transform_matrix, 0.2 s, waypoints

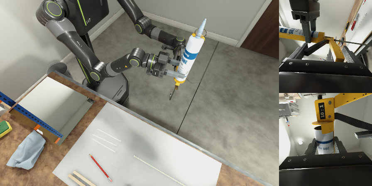R 760 -168 1107, 98 20 -6, -20 98 1, 50. L 729 -91 1033, 35 -93 13, -2 -15 -99, 105. Camera 818 -630 1612, -27 46 -85, 87 50 -1
right matrix: -0.060 -0.198 0.978 0.760 -0.002 0.980 0.198 -0.168 -0.998 0.010 -0.059 1.107; gripper: 0.050
left matrix: -0.937 -0.021 0.349 0.729 -0.342 -0.148 -0.928 -0.091 0.071 -0.989 0.131 1.033; gripper: 0.105

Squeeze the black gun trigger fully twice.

right matrix: -0.060 -0.195 0.979 0.760 0.003 0.981 0.195 -0.168 -0.998 0.015 -0.059 1.108; gripper: 0.010
left matrix: -0.937 -0.021 0.349 0.729 -0.342 -0.151 -0.927 -0.090 0.072 -0.988 0.135 1.038
